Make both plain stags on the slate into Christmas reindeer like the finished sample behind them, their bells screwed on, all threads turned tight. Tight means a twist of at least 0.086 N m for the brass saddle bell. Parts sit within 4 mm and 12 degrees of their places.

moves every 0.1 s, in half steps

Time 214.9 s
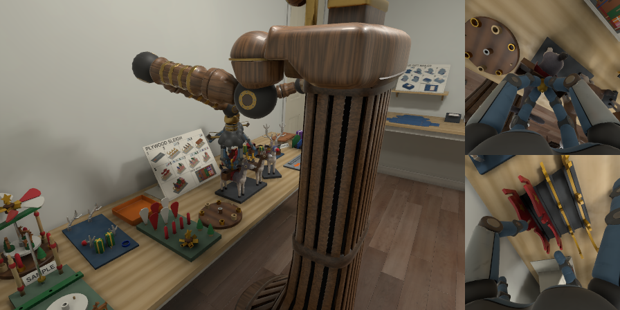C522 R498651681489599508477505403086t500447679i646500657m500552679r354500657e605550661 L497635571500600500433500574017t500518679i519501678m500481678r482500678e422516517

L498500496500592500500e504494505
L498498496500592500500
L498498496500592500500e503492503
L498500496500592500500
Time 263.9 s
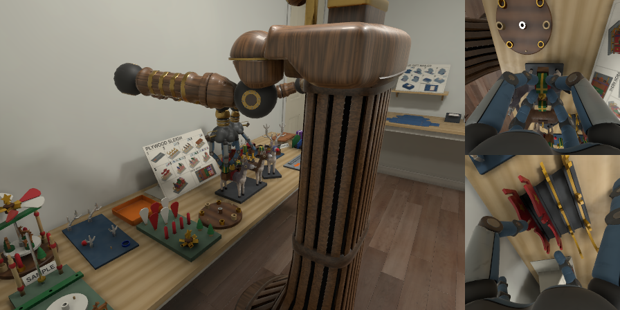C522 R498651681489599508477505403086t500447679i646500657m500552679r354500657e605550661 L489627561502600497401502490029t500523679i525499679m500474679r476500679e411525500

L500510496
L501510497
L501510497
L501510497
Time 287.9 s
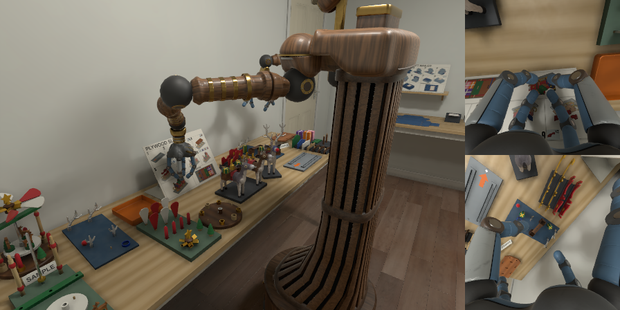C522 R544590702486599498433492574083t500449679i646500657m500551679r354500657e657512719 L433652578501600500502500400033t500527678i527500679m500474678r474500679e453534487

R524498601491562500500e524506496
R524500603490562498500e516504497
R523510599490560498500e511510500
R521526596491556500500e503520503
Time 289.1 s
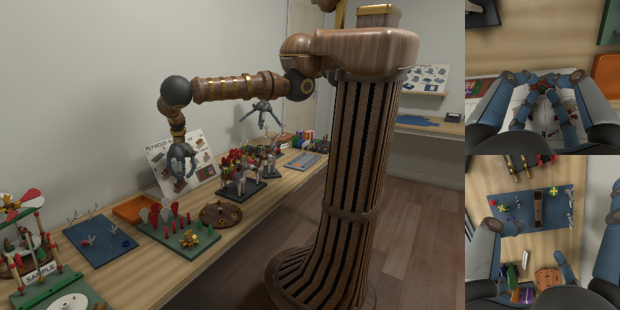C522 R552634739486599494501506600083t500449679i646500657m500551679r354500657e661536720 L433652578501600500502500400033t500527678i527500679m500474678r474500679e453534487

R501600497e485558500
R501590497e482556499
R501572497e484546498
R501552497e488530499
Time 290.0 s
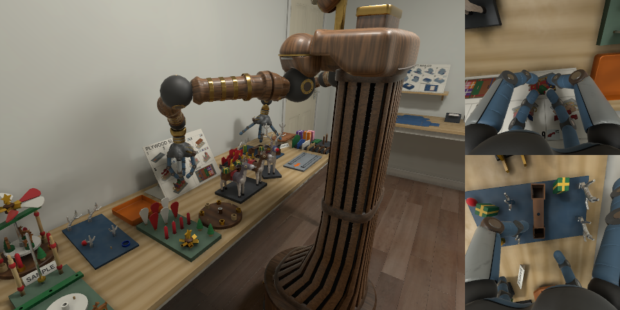C522 R551655739485599495501505600083t500449679i646500657m500551679r354500657e658549720 L433652578501600500502500400033t500527678i527500679m500474678r474500679e453534486

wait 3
R501498497
hold
hold
R499498498m500501500r501500500
Rt500492502i495500504m500509502r505500504
Rt500475505i484500513m500527505r516500512
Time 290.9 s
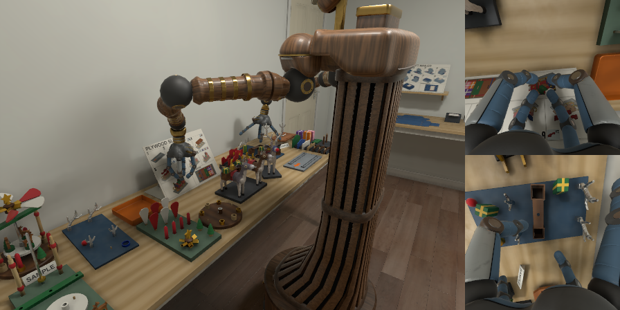C522 R551655738485599495501505600092t500444681i644500659m500556680r357500660e657549720 L433652578501600500502500400033t500527678i527500679m500474678r474500679e453534486

Rt500457503i472500518m500540503r527500517
Rt500452497i469500517m500548497r530500517
Rt500469496m500535496r522500511
Rt500484496m500520496
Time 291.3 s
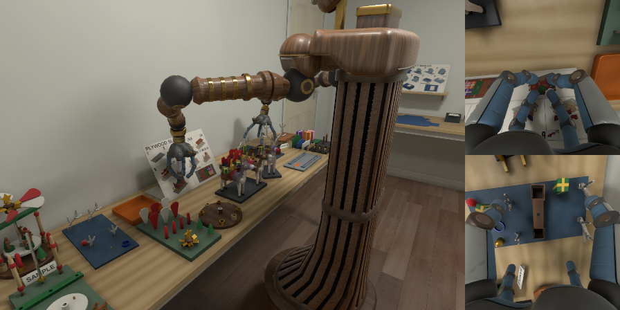C522 R551655738485599495501505600193t500394680i612500678m500606680r387500678e657549720 L433652578501600500502500400033t500527678i527500679m500474678r474500679e453534486

Rt500493498
hold
Rt500498499
Rt500508500i495500501m500496500r505500500
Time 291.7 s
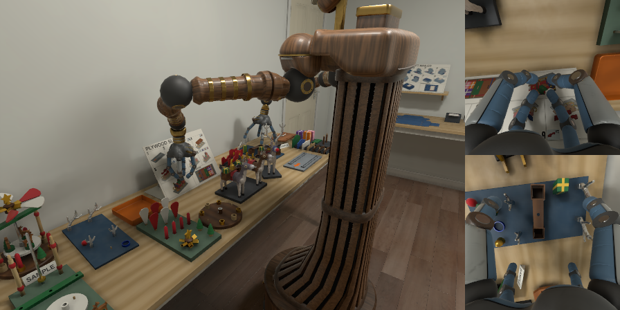C522 R551655738485599495501505600195t500389679i610500678m500609679r390500679e657549720 L433652578501600500502500400033t500527678i527500679m500474678r474500679e453534486

Rt500514500i489500501m500491500r510500500
Ri487500500m500489500r511500500
Rt500508500i489500500m500489500r511500500
Rt500505500i489500500m500490500r511500500
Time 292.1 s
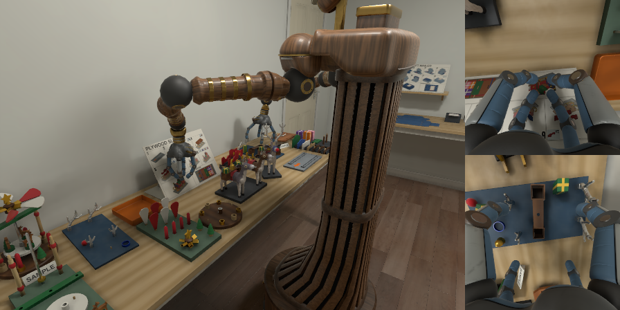C522 R551655738485599495501505600172t500404679i596500679m500596679r404500679e657549720 L433652578501600500502500400033t500527678i527500679m500474678r474500679e453534486

Rt500505500i489500500m500490500r511500500
Rt500505500i489500500m500490500r511500500
Rt500506500i489500500m500490500r511500500
Rt500507500i489500500m500490500r511500500
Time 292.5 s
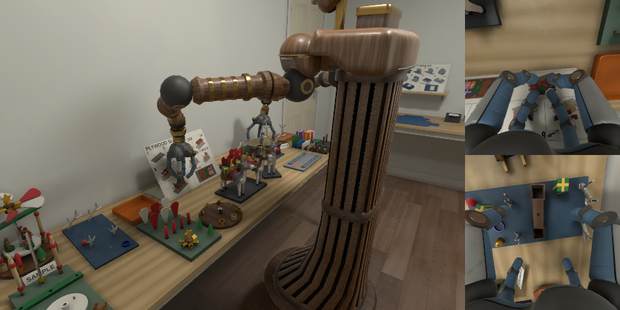C522 R551655738485599495501505600153t500411679i582500679m500584679r417500679e657549720 L433652578501600500502500400033t500527678i527500679m500474678r474500679e453534486

Rt500508500i489500500m500489500r511500500
Rt500509500i489500500m500489500r511500500
Rt500509500i488500500m500489500r511500500
Rt500509500i488500500m500489500r512500500
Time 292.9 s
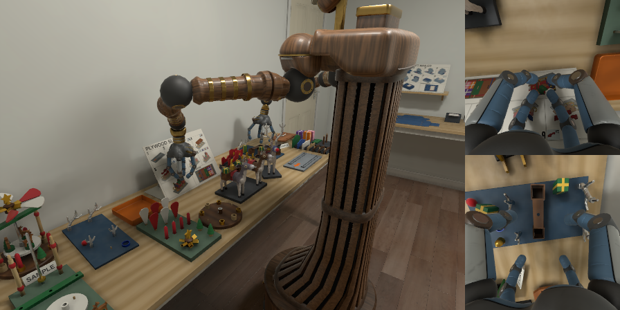C522 R551655738485599495501505600130t500422679i569500679m500571679r430500679e657549720 L433652578501600500502500400033t500527678i527500679m500474678r474500679e453534486

Rt500509500i488500500m500488500r512500500
Rt500509500i488500500m500488500r512500500
Rt500511500i488500500m500488500r512500500
Rt500512500i487500500m500487500r513500500
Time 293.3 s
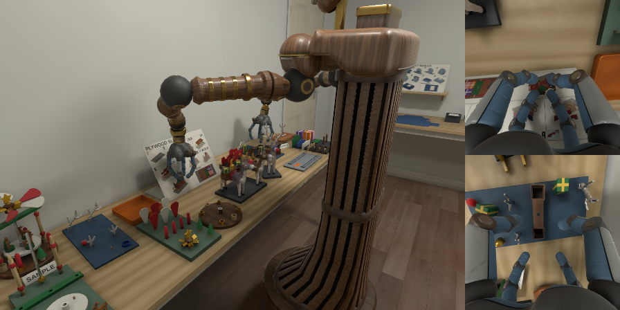C522 R551655738485599495501505600107t500432679i556500679m500559679r443500679e657549720 L433652578501600500502500400033t500527678i527500679m500474678r474500679e453534486

Rt500512500i487500500m500487500r513500500
Rt500512500i487500500m500487500r513500500
Rt500512500i494500500m500488500r506500500
Rt500513500i494500500m500493500r506500500
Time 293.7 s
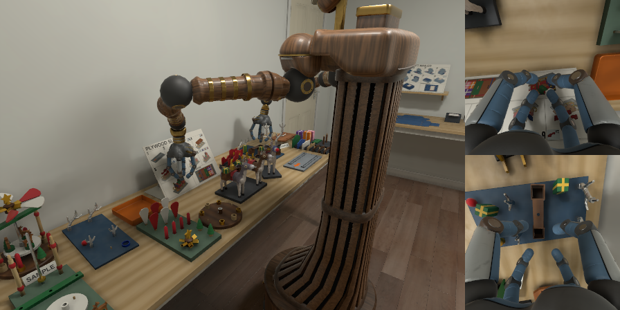C522 R551655738485599495501505600073t500450679i542500679m500542680r457500679e657549720 L433652578501600500502500400033t500527678i527500679m500474678r474500679e453534486

Rt500513500m500496500
Rt500502499i494500498m500494498r507500498
Rt500501500i499500500m500499500r502500500
Rt500502500i501500500
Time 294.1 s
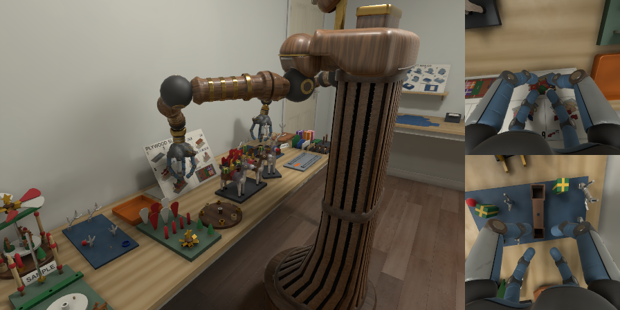C522 R551655738485599495501505600062t500456679i538500679m500538679r462500679e657549720 L433652578501600500502500400033t500527678i527500679m500474678r474500679e453534486

Rt500505500m500502500
Ri501500500m500501500r499500500
hold
hold
R506504493501500502500
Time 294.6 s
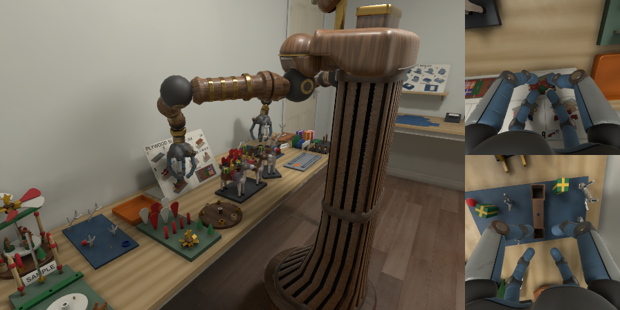C522 R551655738485599495501505600059t500461679i539500679m500539679r461500679e657549720 L433652578501600500502500400033t500527678i527500679m500474678r474500679e453534486

R508508488499500503500
R508506490
hold
hold
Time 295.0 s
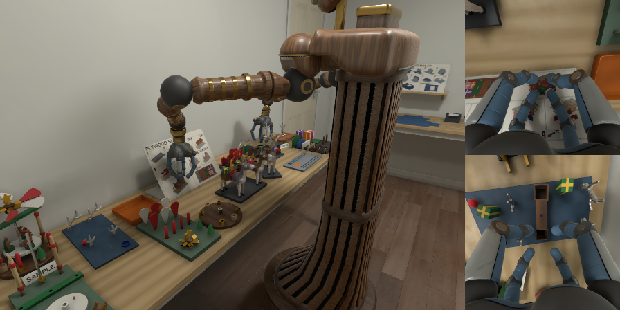C522 R552657737484599495501506600059t500461679i539500679m500539679r461500679e659551719 L433652578501600500502500400033t500527678i527500679m500474678r474500679e453534486

hold
R501516497
R501532497500498500500
R499540498
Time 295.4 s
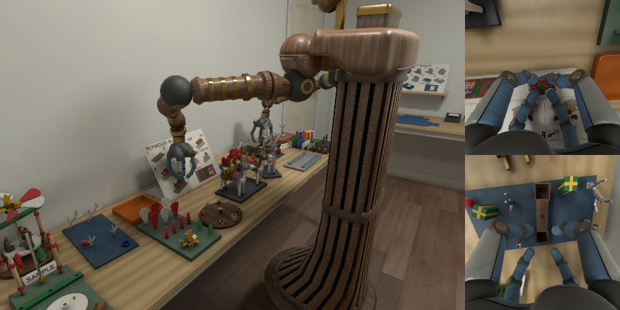C522 R552661737485599494500506600059t500461679i539500679m500539679r461500679e659553719 L433652578501600500502500400033t500527678i527500679m500474678r474500679e453534487

R500538500e484524498
R501532497503500501500e487516499
R501522497
R501510497
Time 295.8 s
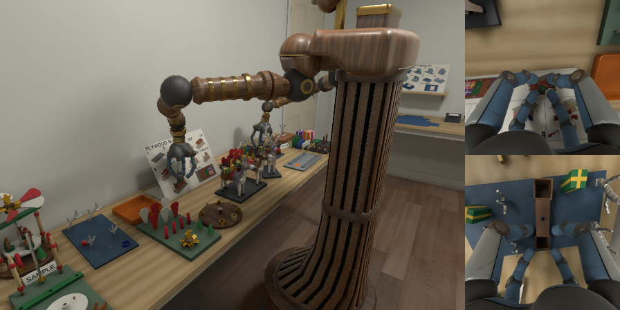C522 R552668737484599495500505600059t500461679i539500679m500539679r461500679e657557719 L433652578501600500502500400033t500527678i527500679m500474678r474500679e453534487

R502502499
hold
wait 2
Rt500504500i495500500m500495500r505500500
hold
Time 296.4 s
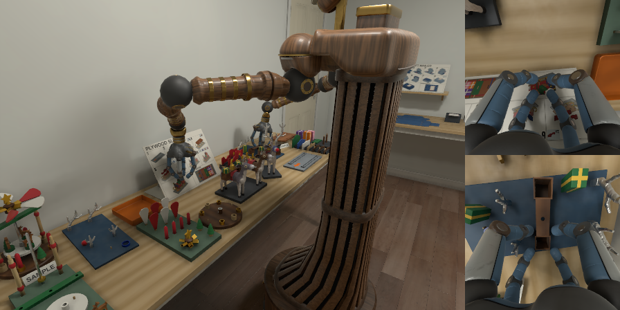C522 R552668737484599495500505600055t500463679i537500679m500537679r463500679e657557719 L433652578501600500502500400033t500527678i527500679m500474678r474500679e453534487

Rt500504500i495500500m500495500r506500500
Rt500504500i495500500m500494500r506500500
Rt500504500i495500500m500495500r506500500
Rt500504500i495500500m500494500r506500500
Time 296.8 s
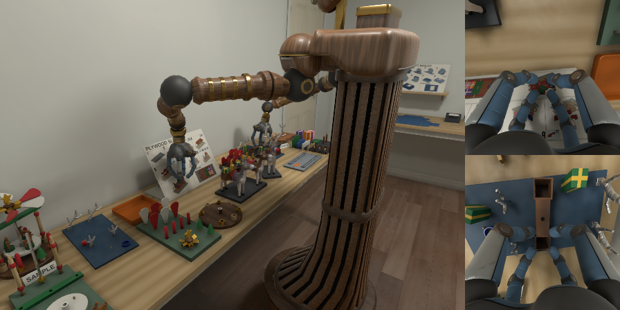C522 R552668737484599495500505600044t500468679i532500679m500531679r469500679e657557719 L433652578501600500502500400033t500527678i527500679m500474678r474500679e453534486

Rt500504501i499500500m500494500r503500500
Rt500501500i497500499m500498499r503500499
Rt500504497i492500496m500493496r509500496
Rt500508495i486500493m500487493r514500493
Rt500510495i483500493m500485493r516500492
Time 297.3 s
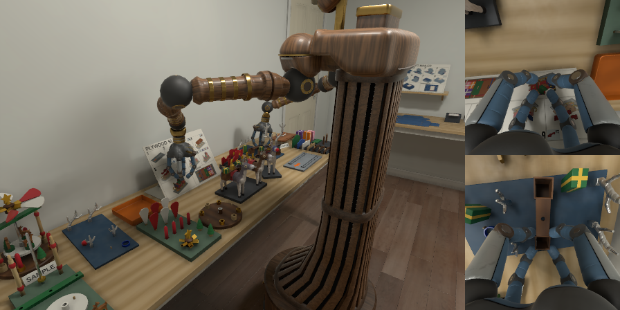C522 R552668737484599495500505600041t500469678i531500679m500529679r470500679e657557719 L433652578501600500502500400033t500527678i527500679m500474678r474500679e453534487

Ri485500494
R501484497
R501460497m501487494
R502432499i485499493e505462506
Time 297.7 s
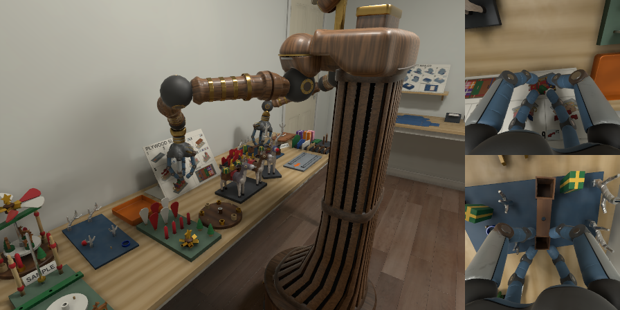C522 R552665737484599495500505600040t500469678i531500679m500528678r471500679e658555719 L433652578501600500502500400033t500527678i527500679m500474678r474500679e453534486

R501410497e508446507
R501396497t500510495i487494494m500497499r508498497e505444506
R500390500i488492495m499501501r506497498e504444505
R502390499i488491494e503444503
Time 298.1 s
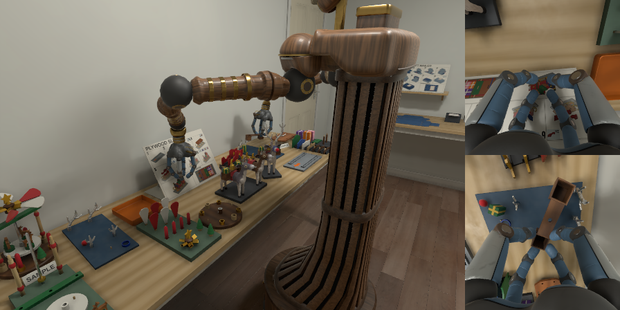C522 R552643737484599496500504600032t500469678i528504677m501520675r476502677e662542720 L433652578501600500502500400033t500527678i527500679m500474678r474500679e453534486

R501390497e505440502
R501390497i488489494r507496497e503440501 Le498508505
R501390497e497442499
R500386500e497440497
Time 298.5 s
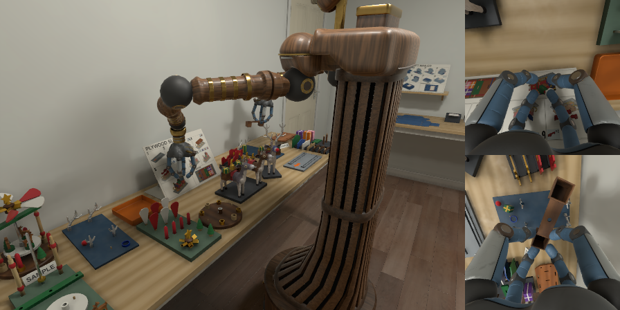C522 R552618737484599496500504600033t500469678i528503677m501521675r477501677e664528719 L433651578501600500502500400033t500527678i527500679m500474678r474500679e453535486

R501390497m499494497r505497498e498450496
R500388496e496448495
R499390492499496498500m500498499e493446494
R495398474501484497500e487452495
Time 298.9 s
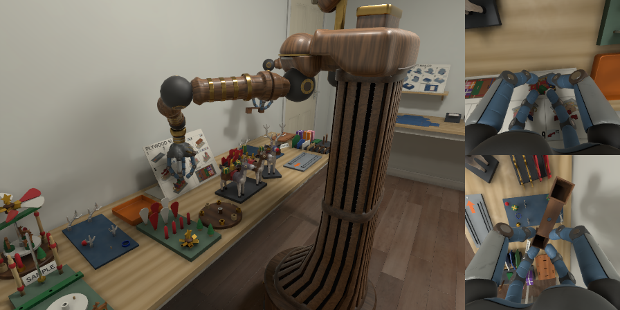C522 R552594736484599495499505600032t500468678i528503677m500519675r476501677e665515718 L433652578501600500502500400033t500527678i527500679m500474678r474500679e453535486

R486412449504466498500e479456496
R481438423505450498500r504496498e471468500
R476466403507438497500e460482505
R472486394509434496500e451492509
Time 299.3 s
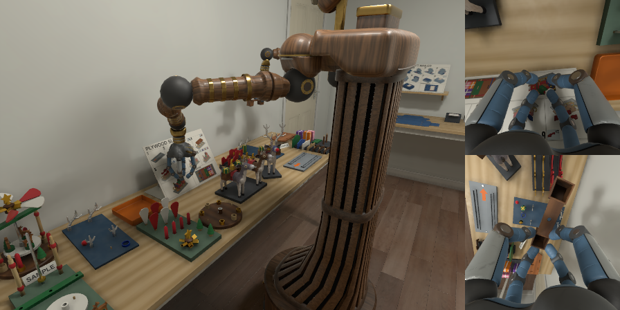C522 R549581724487599495470501596032t500468678i528503677m501520675r476500677e661507717 L433652578501600500502500400033t500527678i527500679m500474678r474500679e453535486

R471496392509432496500e443496510
R471500392509430496500e439496510
R473500391507430497500e432498509
R475498391506432495500
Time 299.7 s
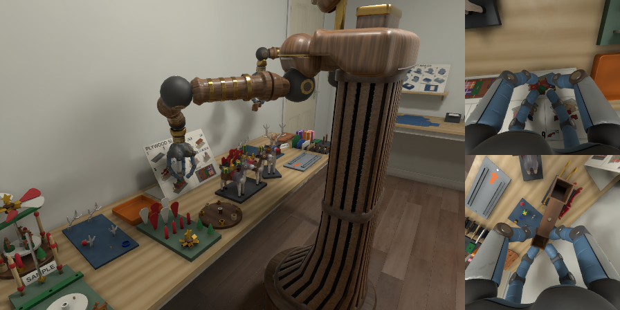C522 R542580697493600498422496562032t500468678i528503677m501520675r476500677e649505719 L433652578501600500502500400033t500527678i527500679m500474678r474500679e453535486

R473498391505432496500t501512495i488490495m500498499r503496499
R473498391502430495500e414502504
R474500393501430493500
R474498393501432493500
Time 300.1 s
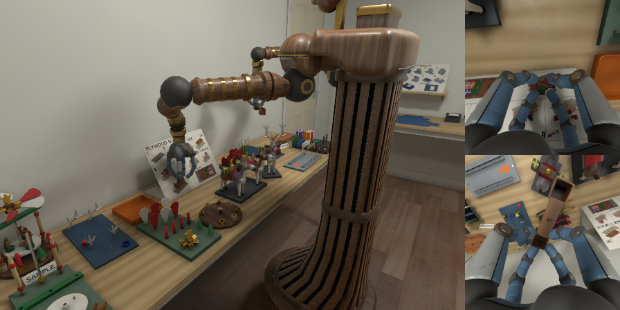C522 R536580673498600499401498513032t500468679i528502678m501519675r476500677e631505719 L433652578501600500502500400033t500527678i527500679m500474678r474500679e453535486

R473498391501432493500e392506489
R473498391502432495500e389502482
R474498393502432495500e386506475
R474500393499432494500e385510468
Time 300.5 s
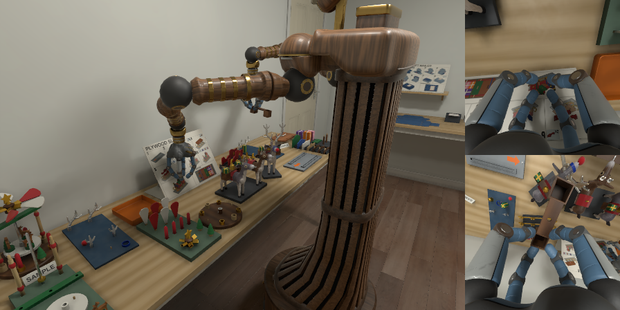C522 R529580649503600502408504461032t500468679i528502678m501519675r476499677e607505715 L433652578501600500502500400033t500527678i527500679m500474678r474500679e453535486

R474500393499430492500e384514462
R475498395497430493500e388516456
R474498393494432492500t501513494m501498498r503497499e389520449
R477498394494432492500e393522443
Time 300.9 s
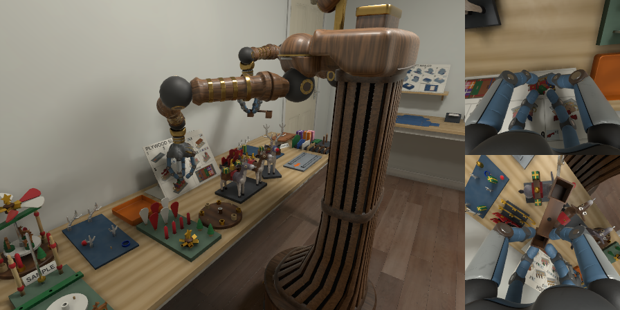C522 R523580626509600503442508419032t500468679i528502678m501519674r476499677e581508705 L433652578501600500502500400033t500527678i527500679m500474678r474500679e453535486

R477500394494432492500e396520435
R475506395494434492500
R476516397494434492500
R480540412497442493500
